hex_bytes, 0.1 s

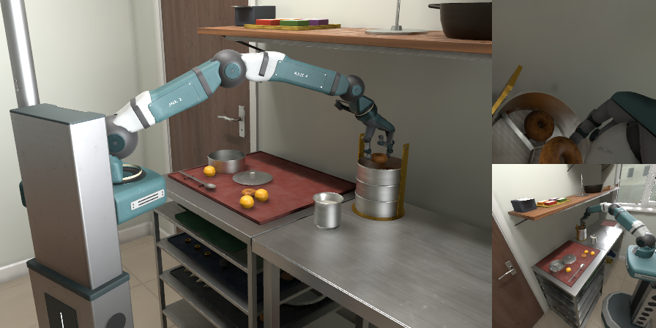R 395 441 1384, 0 100 -3, 96 1 28, 32, tips 16 15 124, 15 78 126, 6 45 63. Base. Camera 636, -1 32 95, 100 2 0

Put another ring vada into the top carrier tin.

7C984D80D807800818D40800800800800800800800800800800800800
